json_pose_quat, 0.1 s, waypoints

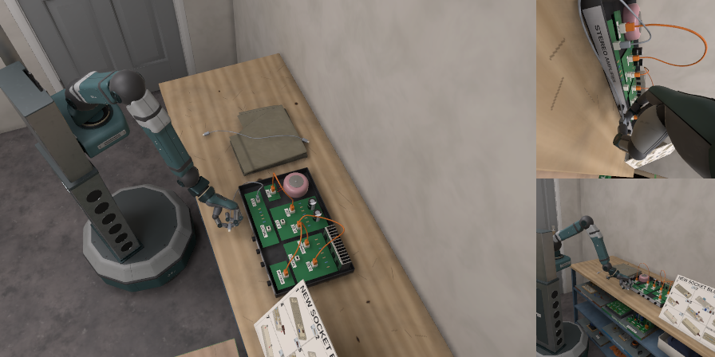R 179 -610 51, -37 -58 -73, 80 -60 7, 2, tips 19 34 107, 18 56 108, 6 45 62. Base. Camera -188 -1208 1410, 37 41 -83, 74 -67 0
{"arm": {"position": [0.179, -0.610, 0.051], "rotation": [0.193, 0.836, 0.406, -0.316], "gripper": 0.002, "thumb": [0.019, 0.034, 0.107], "index": [0.018, 0.056, 0.108], "middle": [0.006, 0.045, 0.062]}, "base": [0.000, 0.000, 0.000]}

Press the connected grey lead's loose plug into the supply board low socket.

{"arm": {"position": [0.181, -0.613, 0.078], "rotation": [0.168, 0.863, 0.386, -0.279], "gripper": 0.000, "thumb": [0.019, 0.040, 0.103], "index": [0.020, 0.048, 0.103], "middle": [0.006, 0.045, 0.063]}, "base": [0.000, 0.000, 0.001]}
